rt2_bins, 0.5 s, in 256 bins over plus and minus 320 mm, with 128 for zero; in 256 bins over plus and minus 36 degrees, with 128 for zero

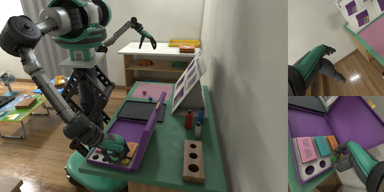R 251 -569 834, 0 5 -100, 88 47 3, 23, tips 14 27 124, 24 66 125, 6 65 125, -10 43 56, -22 41 51. L 329 420 1025, 0 1 -100, -98 18 1, 96, tips 15 12 123, 21 -106 124, 4 -106 125, -13 -107 122, -28 -104 102. Base. Camera 399 -1101 1358, -6 89 -45, 100 6 -2

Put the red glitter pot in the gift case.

0 133 145 145 128 126 126 164 128 127 128 128 129 128 128 129 128 128 127 130 128 127 130 128 128 128 128 128 128 0 128 128 128 128 128 128 128 128 128 128 128 128 128 128 128 128 128 128
